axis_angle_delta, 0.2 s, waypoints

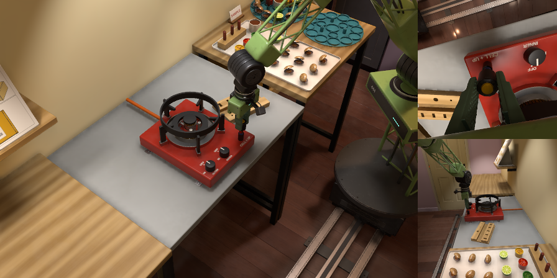R 827 200 936, 0 0 -100, 76 65 0, 28. Base. Camera 1143 1233 1998, -13 -68 -72, -98 19 0

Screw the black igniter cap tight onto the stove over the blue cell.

position: 0.0 0.0 -0.9; rotation: -0.04 0.24 -0.97 0.1; gripper: 2.2
